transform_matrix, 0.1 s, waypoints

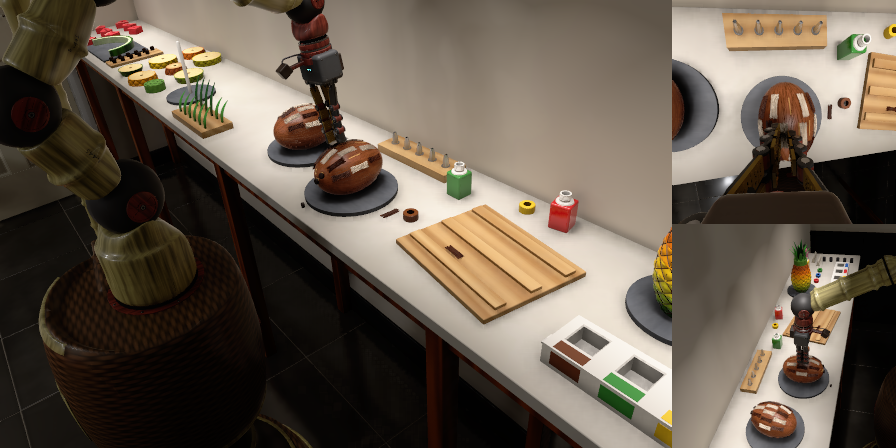R 488 114 995, 8 -14 -99, 13 -98 15, 11. Base. Camera 40 -921 1510, 31 77 -55, 89 -44 -11
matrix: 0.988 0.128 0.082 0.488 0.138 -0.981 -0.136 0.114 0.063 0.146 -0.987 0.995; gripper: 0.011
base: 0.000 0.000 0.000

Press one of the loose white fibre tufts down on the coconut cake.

matrix: 0.984 0.166 0.064 0.491 0.173 -0.977 -0.123 0.113 0.042 0.132 -0.990 0.995; gripper: 0.009
base: 0.000 0.001 0.000
